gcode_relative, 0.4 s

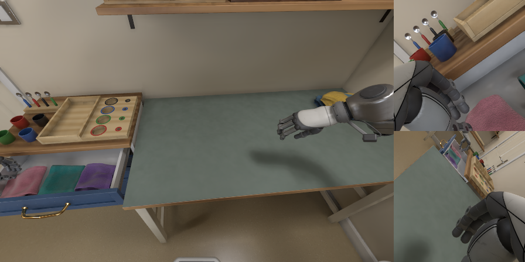R 539 -340 956, 30 10 -95, 4 99 12, 39, tips 14 23 134, 25 79 135, 7 79 135, -11 79 131. L 488 771 779, 25 4 -97, -96 -13 -26, 13, tips 16 -36 134, 25 -65 135, 7 -65 135, -11 -66 132. Base. Head 0 46. Camera 135 2 1400, 69 0 -72, 0 -100 0

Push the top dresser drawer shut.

T2 G91 G1 X-41.8 Y-16.6 Z52.4 A0.3 B-3.6 C2.2 S24.0
T2 M100 (thumb) -0.8 4.1 0.1
T2 M100 (index) -0.1 -4.2 -0.1
T2 M100 (middle) 0.0 -4.6 0.0
T2 M100 (ring) 0.0 -4.8 0.0
